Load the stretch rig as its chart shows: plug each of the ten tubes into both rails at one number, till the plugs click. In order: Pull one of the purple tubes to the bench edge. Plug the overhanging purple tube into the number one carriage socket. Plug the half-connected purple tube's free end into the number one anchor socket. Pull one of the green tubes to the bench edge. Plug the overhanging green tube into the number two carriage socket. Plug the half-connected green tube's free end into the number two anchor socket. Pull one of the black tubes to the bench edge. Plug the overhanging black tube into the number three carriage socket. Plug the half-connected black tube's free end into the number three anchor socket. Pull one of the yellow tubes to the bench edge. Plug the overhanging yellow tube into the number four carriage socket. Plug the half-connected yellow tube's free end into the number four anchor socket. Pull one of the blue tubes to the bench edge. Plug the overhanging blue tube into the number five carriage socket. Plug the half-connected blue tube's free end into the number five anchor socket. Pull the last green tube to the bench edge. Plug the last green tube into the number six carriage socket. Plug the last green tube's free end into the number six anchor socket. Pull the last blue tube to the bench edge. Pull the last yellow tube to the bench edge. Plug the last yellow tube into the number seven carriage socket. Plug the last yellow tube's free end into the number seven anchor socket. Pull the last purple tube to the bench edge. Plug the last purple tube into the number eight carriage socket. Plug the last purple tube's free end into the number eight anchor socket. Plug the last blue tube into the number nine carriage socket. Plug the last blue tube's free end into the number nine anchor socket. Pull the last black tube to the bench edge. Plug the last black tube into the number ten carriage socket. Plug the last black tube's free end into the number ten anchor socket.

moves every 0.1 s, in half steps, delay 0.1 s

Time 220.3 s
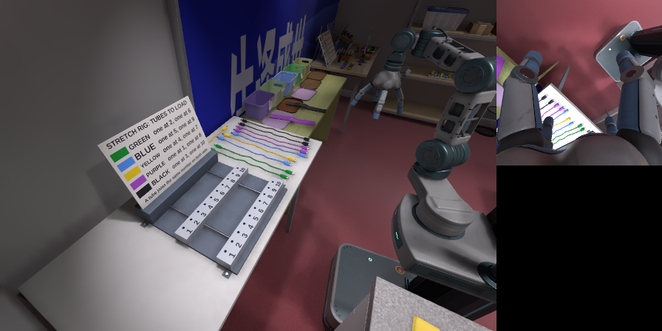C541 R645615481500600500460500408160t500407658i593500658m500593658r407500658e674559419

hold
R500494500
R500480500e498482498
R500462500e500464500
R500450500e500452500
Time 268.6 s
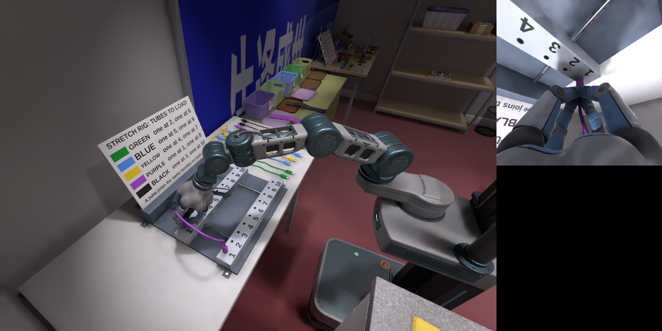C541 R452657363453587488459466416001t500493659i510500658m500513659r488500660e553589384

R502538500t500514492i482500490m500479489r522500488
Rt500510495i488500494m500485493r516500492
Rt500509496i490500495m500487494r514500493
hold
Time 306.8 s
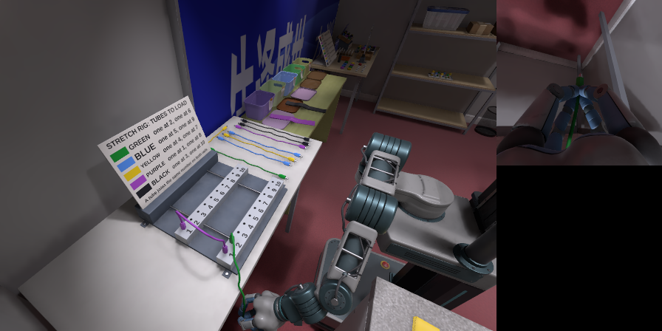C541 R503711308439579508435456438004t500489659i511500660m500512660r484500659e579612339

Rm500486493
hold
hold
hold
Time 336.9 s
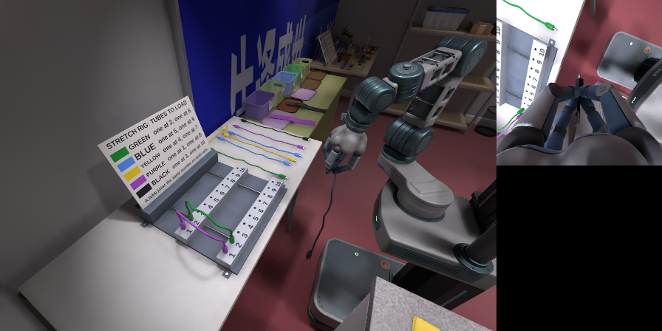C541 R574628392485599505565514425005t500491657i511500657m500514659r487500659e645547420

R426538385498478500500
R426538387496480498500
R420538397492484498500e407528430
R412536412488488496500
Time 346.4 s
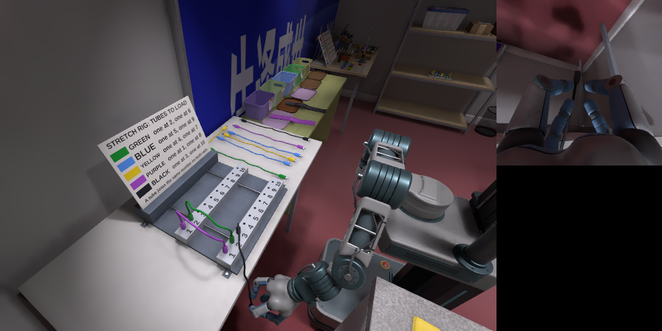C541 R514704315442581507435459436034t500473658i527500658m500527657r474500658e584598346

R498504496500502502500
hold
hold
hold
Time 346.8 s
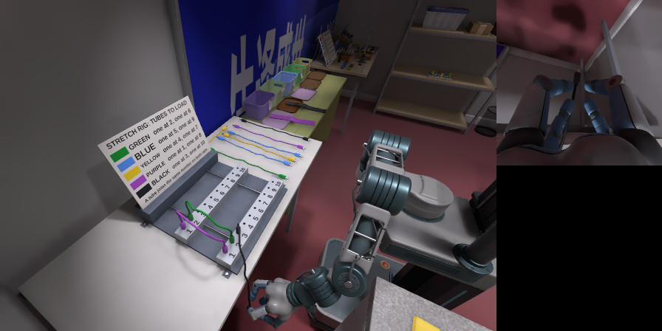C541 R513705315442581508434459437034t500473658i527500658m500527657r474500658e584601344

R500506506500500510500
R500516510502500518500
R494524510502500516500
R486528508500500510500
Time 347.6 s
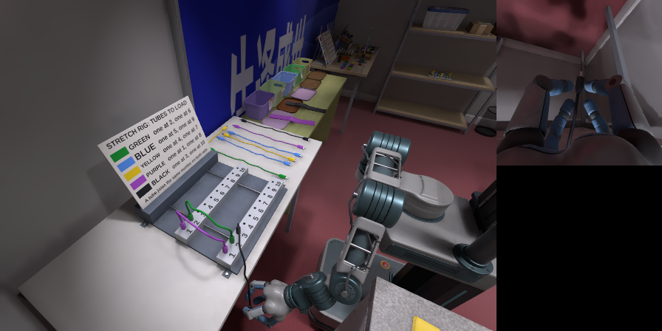C541 R509712317434574509438453437034t500473658i527500658m500527657r474500658e583609341

hold
hold
hold
hold
Rt500505500i494500500m500495500r505500500
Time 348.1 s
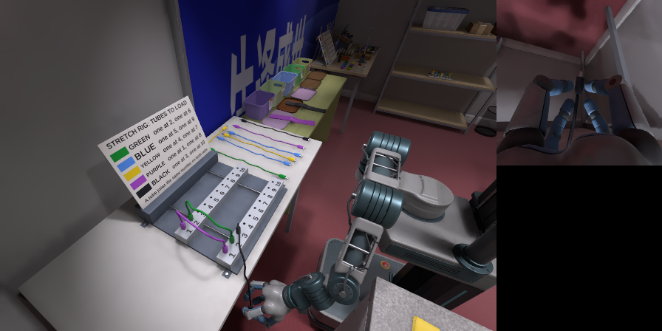C541 R508712317434574509439453437034t500473658i527500658m500527657r474500658e583610341

hold
Rt500506500i494500500m500495500r505500500
Rt500506500i494500500m500495500r505500500
Rt500506500i494500500m500495500r505500500
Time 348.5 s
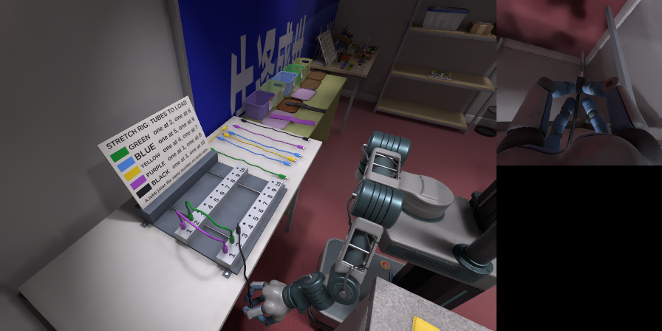C541 R509712317434574509439453437022t500480658i520500658m500521657r479500658e583610341

Rt500506500i494500500m500495500r505500500
Rt500506500i494500500m500495500r505500500
Rt500506500i494500500m500495500r506500500
Rt500506500i494500500m500495500r506500500
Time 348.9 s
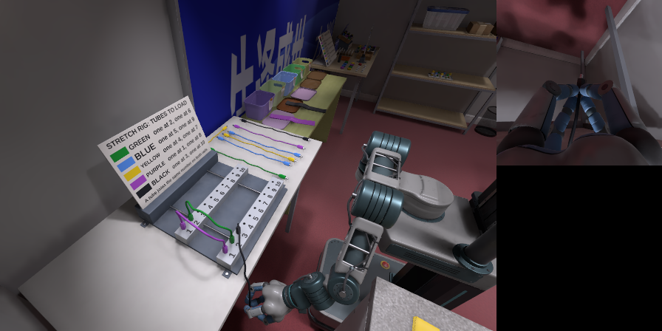C541 R508712317434574509439453437010t500487658i514500658m500516658r484500658e583610341

Rt500506499i499500499m500495500r506500499
Rt500507499m500494500r508500499
Rt500502499m500493499
Rm500497498r510500498
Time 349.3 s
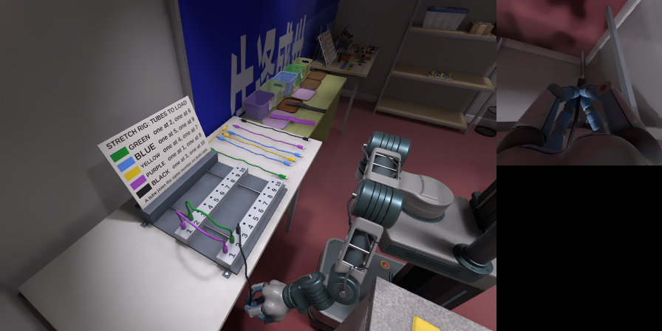C541 R508712317434574509439453437004t500490659i514500658m500514660r486500660e583610341

Rt500509495i489500495m500488493r514500492
Rr513500492
Rm500487493r513500492
Rm500488494r512500493
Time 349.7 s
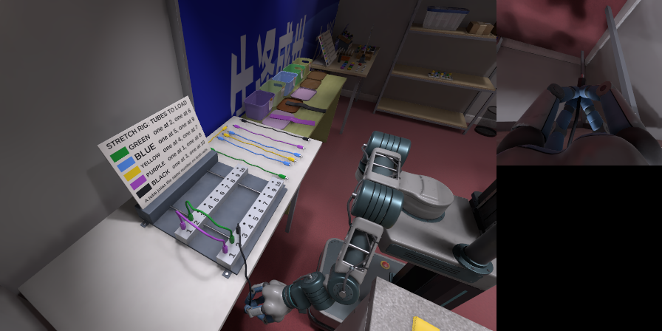C541 R509712317434574509439453437003t500491658i511500657m500514659r487500660e583610341

hold
hold
R508492500
R520480500
R536460499e528468510
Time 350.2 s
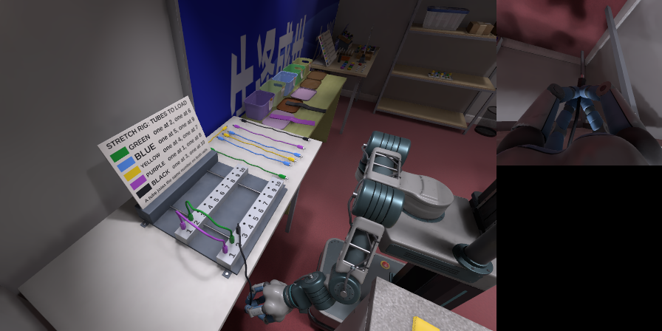C541 R510711317434574509439453437003t500491658i511500657m500514659r487500660e583609341

R550444501
R556430509500496498500
R554418521502492496500
R549404543502486492500
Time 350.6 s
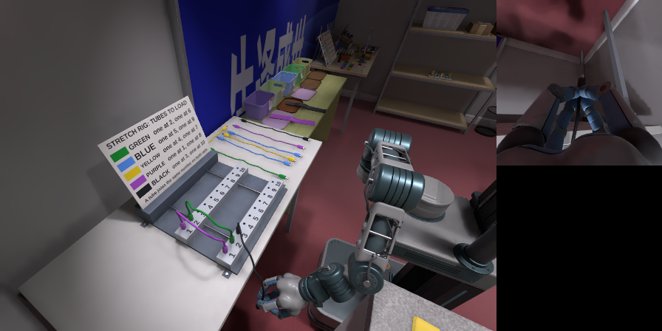C541 R521697319434575507440453435003t500491658i511500657m500514659r487500660e593594347

R545392563504480488500
R541384579504474484500
R537380585502470484500
R528380588500470486500
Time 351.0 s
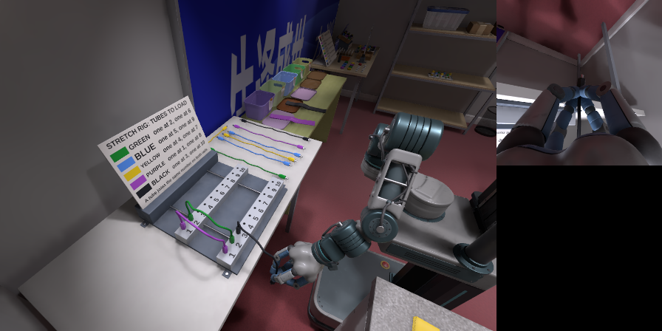C541 R530677331440580498447459426003t500491658i511500657m500514659r487500659e599575362

R514386588500474488500
R485398584502478490500
R457410583500484492500
R425424583500490496500
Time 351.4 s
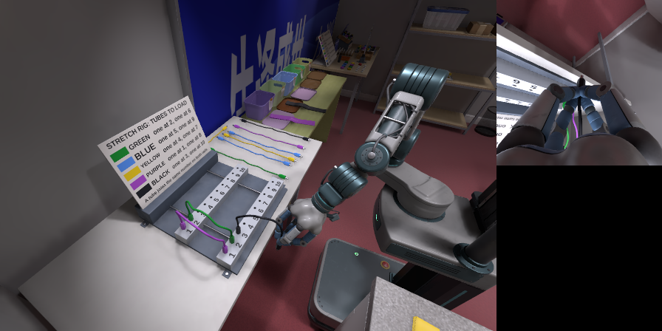C541 R531654348447584488459462417003t500492658i510500657m500514659r487500659e608557389

R401436582500494498500
R383452574e455516531
R377464568500500498500e438528519
R377480560
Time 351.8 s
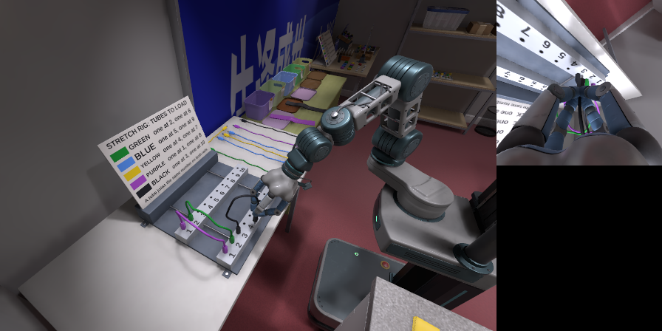C541 R507641366449585486461463416003t500491658i511500657m500514659r487500659e601557400

R377492550500500500500
R375508540500500498500
R375516536
R379522534500500500500
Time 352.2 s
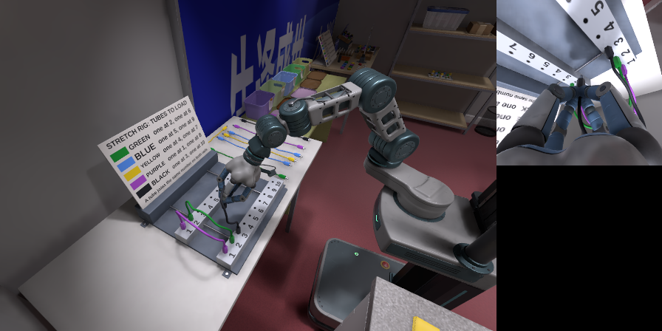C541 R484641374451586486460464416003t500491658i511500657m500514659r487500659e586564401

R391524530502502500500
R426534519
R462542509500500502500
R488528502
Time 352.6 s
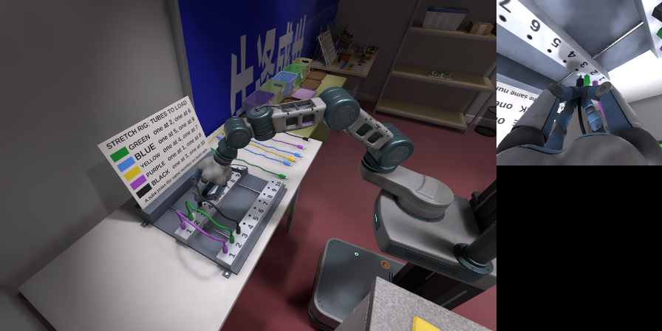C541 R465648380453587487460465415003t500491658i511500657m500514659r487500659e567576399

hold
hold
hold
hold
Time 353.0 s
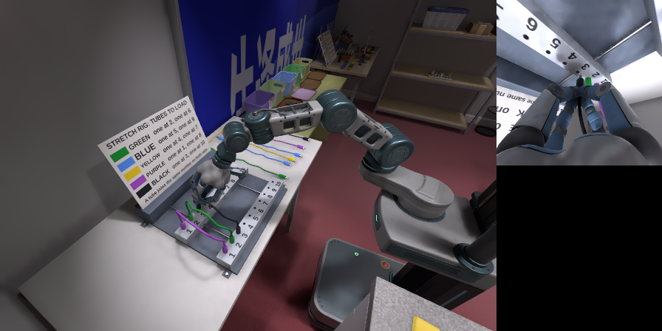C541 R464650380452587487460465415003t500491658i511500657m500514659r487500659e565578399

R498510508
R496520512
R492520510
R490516502
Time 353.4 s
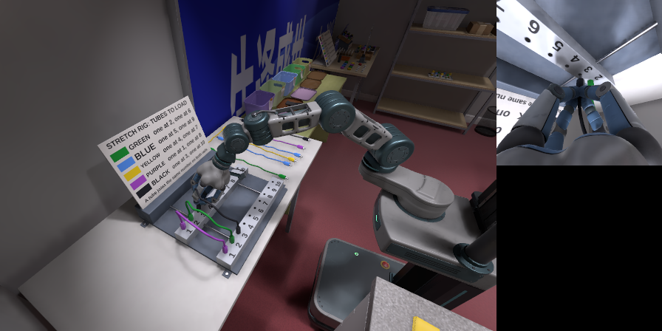C541 R464653381452587487460465415003t500491658i511500657m500514659r487500659e565579400

R492514494
R498518492
R500522496
R502532498
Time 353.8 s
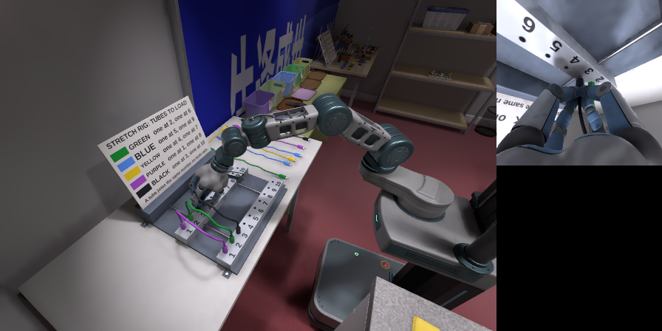C541 R462656380451586487460464415003t500491658i511500657m500514659r487500659e563582399

R500540500
R502540500e492522500
R502538500
hold
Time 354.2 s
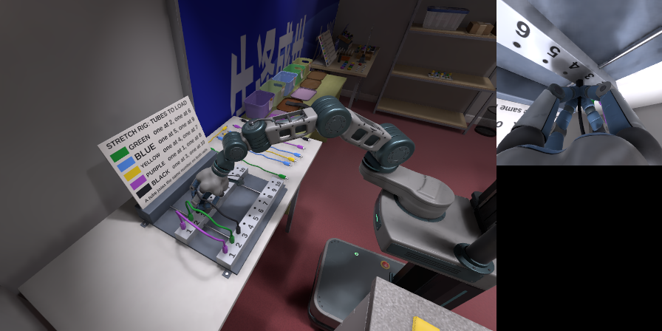C541 R462659381450585486461464416003t500491658i511500657m500514658r487500659e563584399

hold
R502516498
R502506500
R502496498
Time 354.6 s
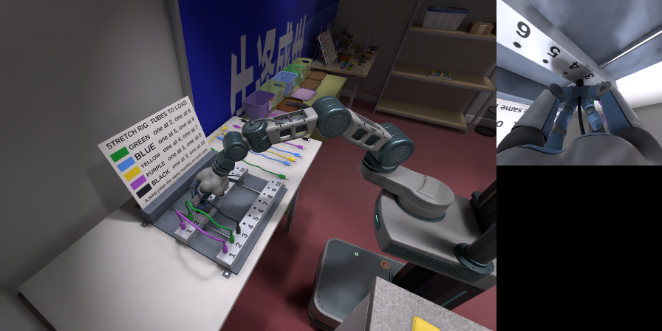C541 R462658381450586487460464416004t500491658i511500657m500514658r487500659e563583399

R502488498
R502490500
R502492500
hold
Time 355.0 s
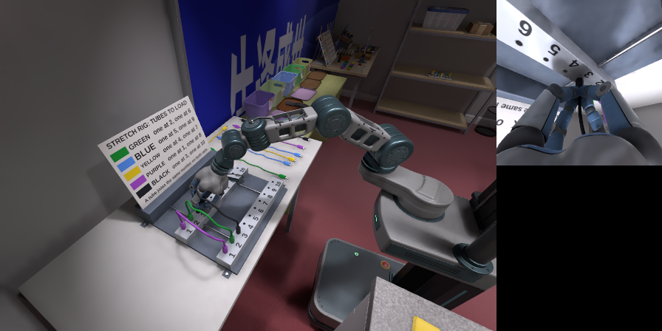C541 R462657380452587487460465415003t500491658i511500657m500514659r487500659e563583399

hold
Rt500508496i492500496m500488495r512500494
Rt500502498i497500498m500494497r506500496
Rt500491499i507500499m500504498r495500497
Rt500481501i514500500m500512499r488500498
Rt500486500i514500501m500513499r487500499
Rt500491500m500511500
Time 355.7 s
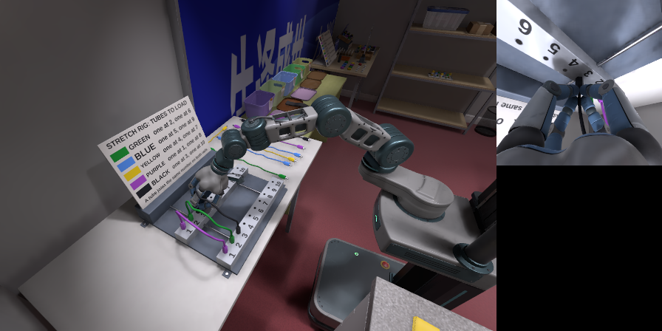C541 R463656380451586487460465415023t500478658i520500657m500520658r480500657e563582399

Ri504500500m500508499r496500500
hold
hold
Rm500501500
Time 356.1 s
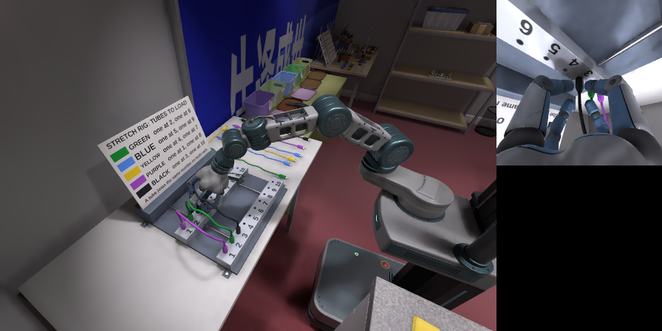C541 R463656380451586487460465415037t500474658i526500657m500530657r474500657e563582399

R502498502m500499500
R512484510
R524470520m500498501
R534460525m500498501
R540458521m500498501
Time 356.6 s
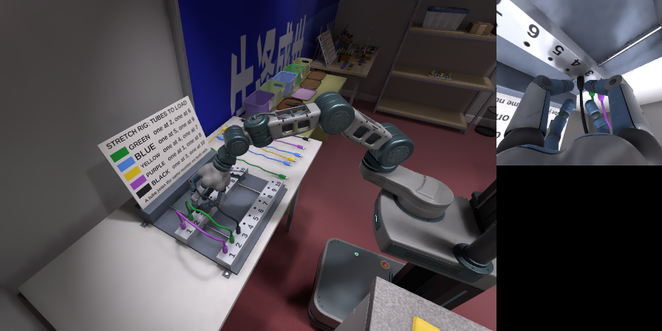C541 R465653382451586487460465415036t500474658i526500657m500529657r474500657e566579401

R556452517498498502500m500498500
R576442515498494506500m500498500
R596432512496492508500m500499500
R606430506496492508500
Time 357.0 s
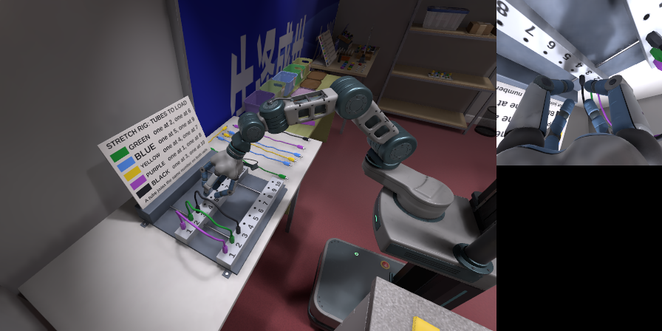C541 R476643386449585486462463415034t500474658i526500657m500527658r474500657e578569406

R606432504496492508500
R600436504496492508500
R574452503498494504500
R548470501498496502500
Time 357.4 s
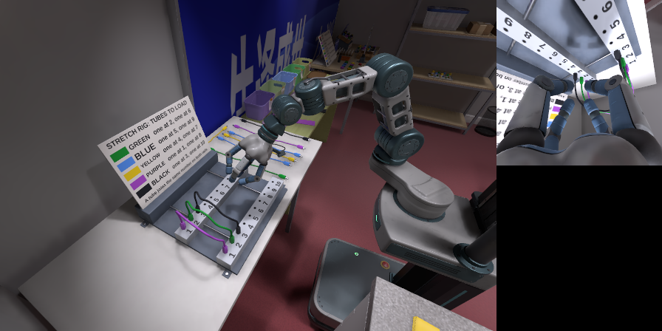C541 R498629387444580481470458414033t500474658i526500657m500526658r474500657e602556412

R520488500
hold
R500500500
hold
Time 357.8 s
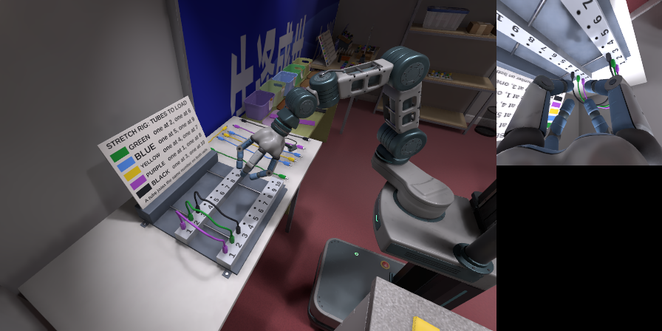C541 R504625388443579479472457414033t500474658i526500657m500526658r474500657e609554413

hold
Rt500497501i505500502m500504501r495500502
Rt500481505i521500505m500520505r479500505
Rt500460505i566500500m500543505r434500500
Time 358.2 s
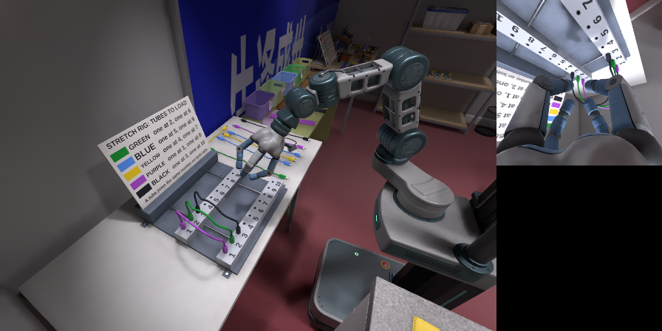C541 R504625387443580479472457414044t500468660i532500659m500531659r468500659e609554413

Rt500446500i577500490m500557500r423500490
Rt500453494i566500482m500548495r434500482
Rt500472494m500530494
Ri517500489r483500490
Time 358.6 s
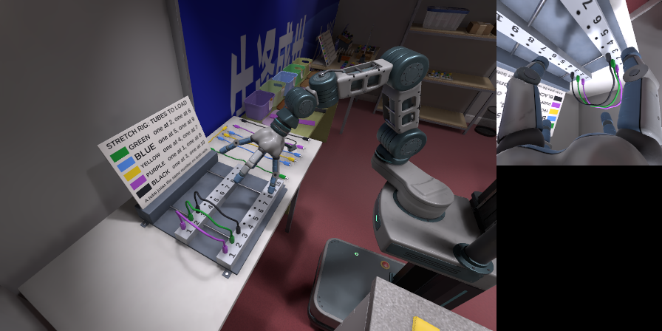C541 R504625387443580479472457414159t500410658i610500649m500588659r390500649e609554413

Ri512500491r487500490
Ri509500493r490500492
R504502504t500512500i507500494m500489500
R508506512502500498500
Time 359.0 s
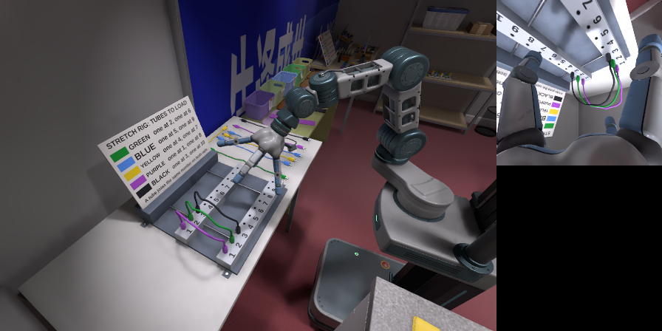C541 R504625387443580479472457414160t500407658i621500641m500593658r378500640e609554413

R518512528504500494500t500511499m500489499
R529522546504502492500t500510499m500490499
R539528557504504490500t500512500m500490500
R543530563506504488500t500512500m500488500
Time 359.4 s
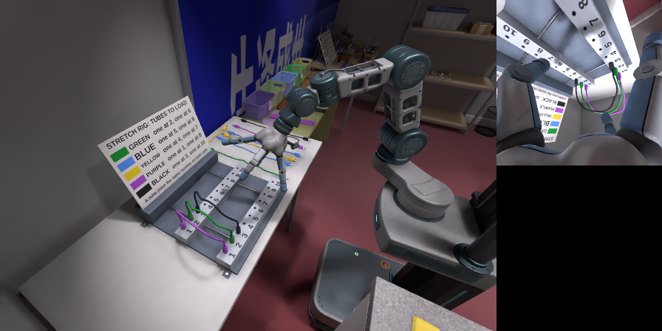C541 R509629394447582481469460413135t500424657i624500638m500578658r376500638e611553415

R543532565506502488500t500513500m500488500
R543534565506502488500t500512500m500489500e518508522
R543534565506504488500t500512500m500489500
R545532565506504488500t500512500m500488500
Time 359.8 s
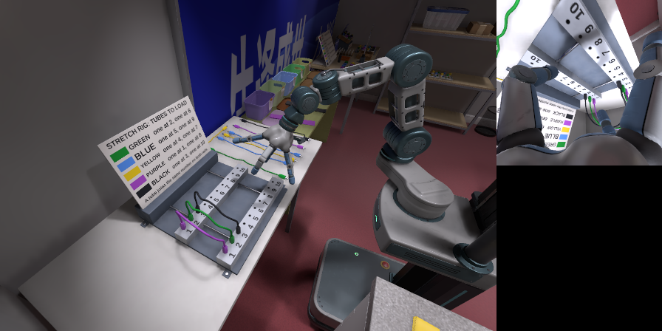C541 R518635408453587486464467413105t500440657i624500638m500564658r376500638e615553419

R543534565506504488500t500512500m500488500
R543534565506504488500t500512493m500488500
R545534567508504488500t500512482m500488494
R543532565508504488500t500514472m500488485
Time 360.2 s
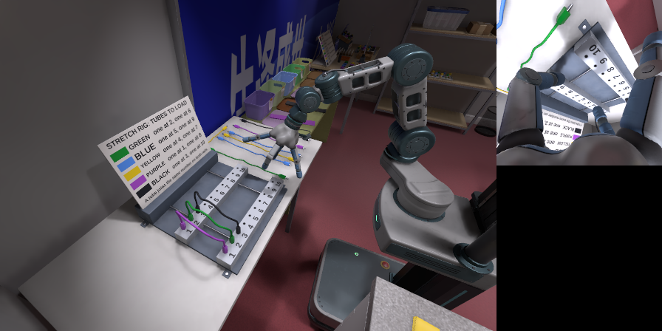C541 R528643422460591491459474413075t500456653i624500638m500550658r376500638e618554423

R543532565506504488500t500511478m500488478
R543532565506504488500t500510488m500488475
R545534565508504488500t500510496m500489482
R543534565508504488500t500505499m500489490
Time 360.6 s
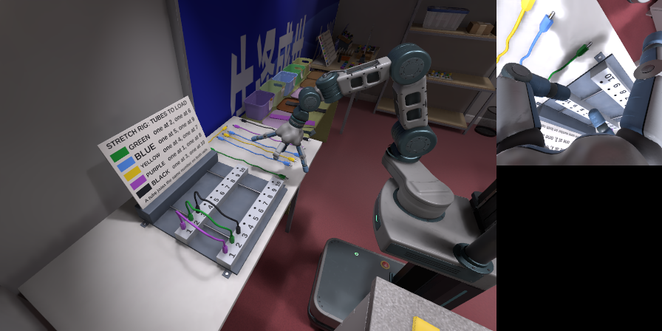C541 R538650437469595497455482413040t500473628i624500638m500532631r376500638e620554427

R543532565508504488500t500504500m500491497
R543532565506504488500t500504498i499500501m500497497r501500501
R543532563506504488500t500502500i501500500m500496500r500500499
R543534565508506488500t500502498i498500502m500496497r501500501
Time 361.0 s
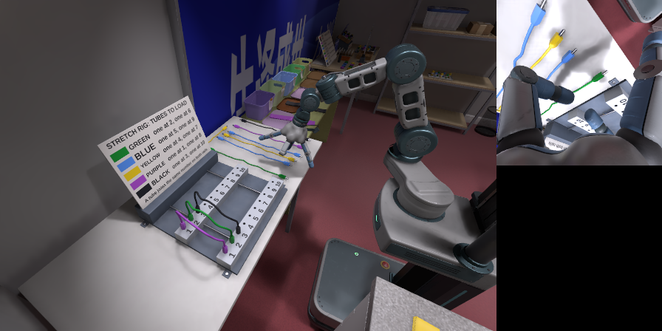C541 R546656449476597501452489413029t500478627i623500638m500525627r376500639e620555430

R543534563508504490500t500499501i501500500m500498501r499500499
R541530561508504490500
R535526551506504492500
R523518536504504494500
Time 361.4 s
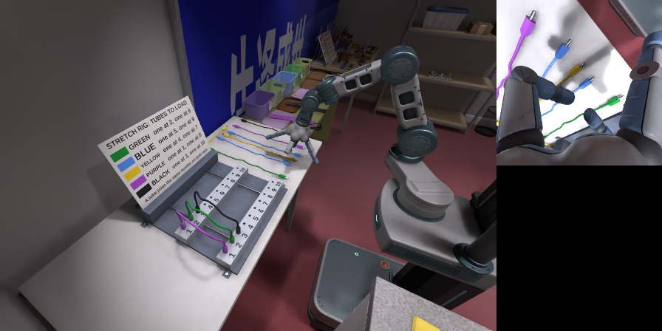C541 R555663463484598506449497414027t500477627i624500638m500523627r376500638e620557434

R514510520504502496500
hold
hold
hold
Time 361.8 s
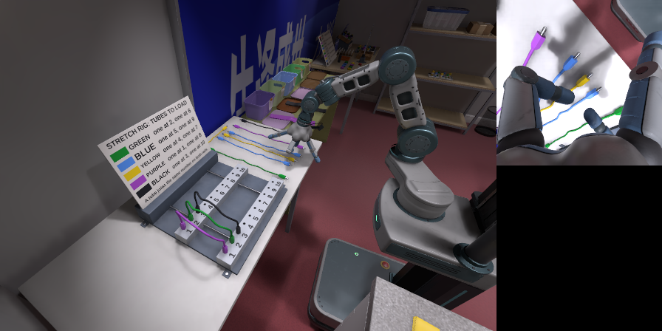C541 R558665466486599509448500415027t500477627i624500638m500523627r376500638e619558436

hold
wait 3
R502508498
R504518496
R510534494e496512504
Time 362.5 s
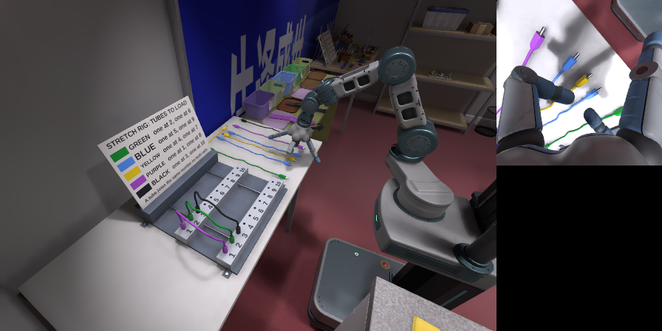C541 R558666466486599509448500415027t500477627i624500638m500523627r376500638e619558436

R514548492e494518506
R516556492500502500500
R514556492
R508546494
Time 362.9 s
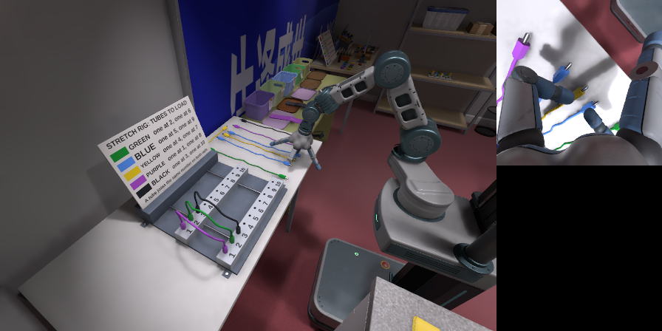C541 R561676465486599509447500415027t500477627i624500638m500523627r376500638e617562437

R502532500
R492518506
R484508510
R486502508
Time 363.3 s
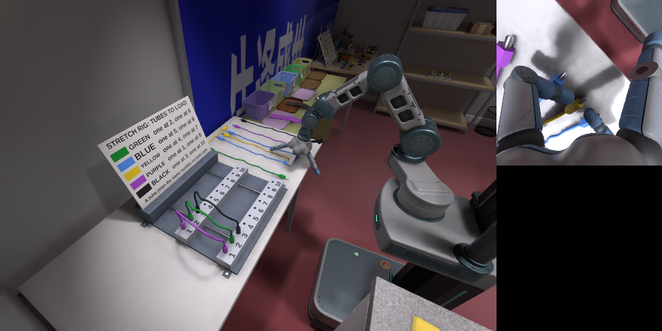C541 R560682465486599509447500415027t500477627i624500638m500523627r376500638e613565439

R494502504
hold
hold
Rt500505500m500495500
hold
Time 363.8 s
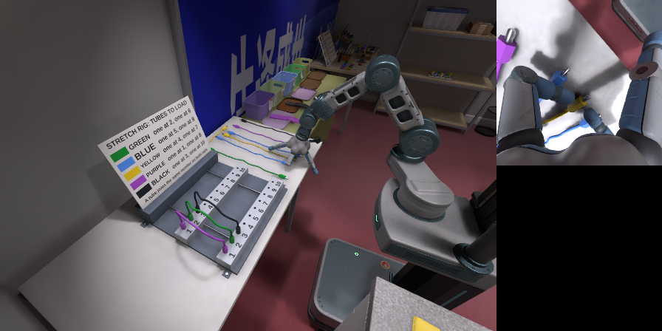C541 R559682466486599509447500415027t500478627i624500638m500523627r376500638e613566439

Rm500495500
Rt500504501m500495500
Rt500504501m500495500
Rt500504501m500495500
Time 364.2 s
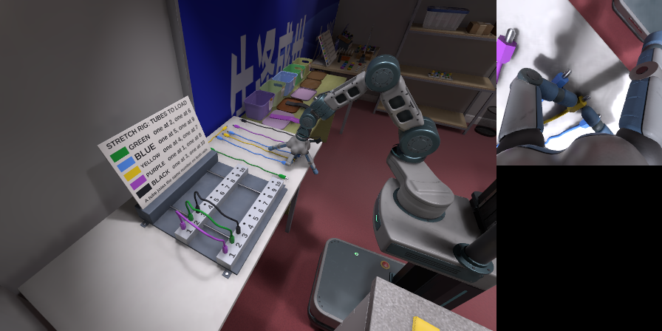C541 R559682466486599509447500415015t500483627i624500638m500518627r376500638e613566439

Rt500505501m500495500
Rt500500499m500499499
Rt500501498i498500502m500497497r503500502
Ri496500504m500497496r505500504
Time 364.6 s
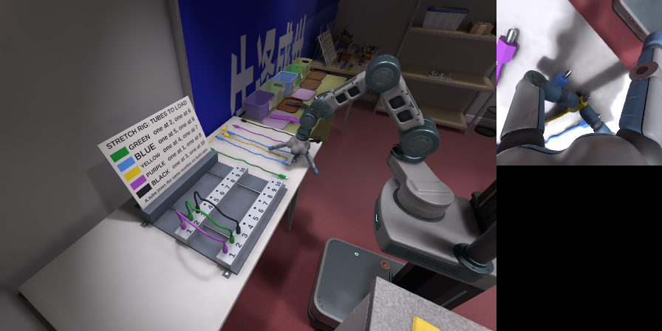C541 R559682466486599509447500415008t500487628i624500638m500514628r376500638e613565439

Rt500503498i495500505m500496497r507500506
Ri495500504r506500505
Ri495500504r506500505
Rt500503498i495500504m500495496r507500505
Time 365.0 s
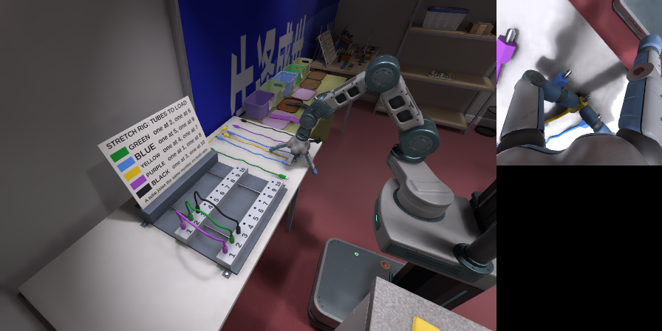C541 R559682466486599509447500415008t500487627i619500642m500514627r382500643e613566439

Ri493500505r507500505
R500500500t500504497i493500505m500494495r507500505
R500490498i493500505m500493495r507500505
R502476498i493500505m500494496r507500505
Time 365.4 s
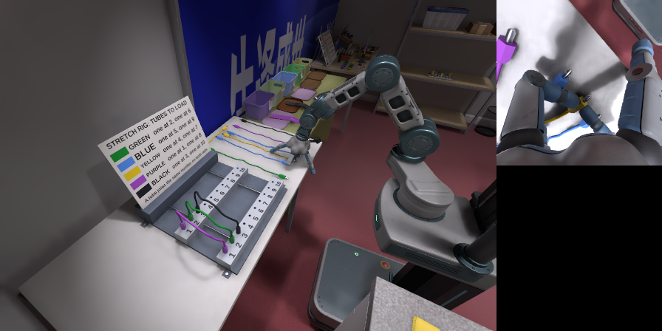C541 R559682466486599509447500415008t500487627i611500648m500514627r388500648e613565439

R510464492t500502498i494500504m500496497r507500504
R522460486500500502500t500502499i498500501m500497498r503500502
R546474473502498504500i502500498r501500500
R569494461504496506500i502500498
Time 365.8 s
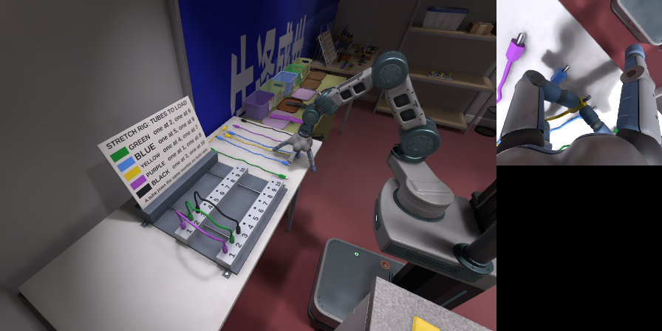C541 R561676464486599509447500415008t500487627i605500652m500514628r395500652e618561437

R583506455504496508500i499500500
R585510455502496508500i497500502r501500500
R583512457502496506500
R577516459502496504500e558490477
